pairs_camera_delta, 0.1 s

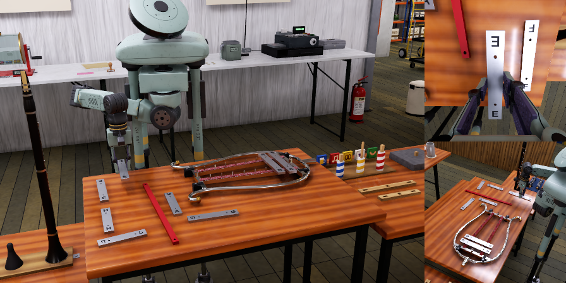R -338 93 1600, 2 94 35, -96 12 -27, 29. Base. Camera 719, -2 -94 -35

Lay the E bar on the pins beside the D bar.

position x=+43 y=-21 z=-20 rotation rx=+0.1 ry=+0.0 rz=-0.1 grip=-12 | base forward=+0 left=+0 turn_left=+0.0
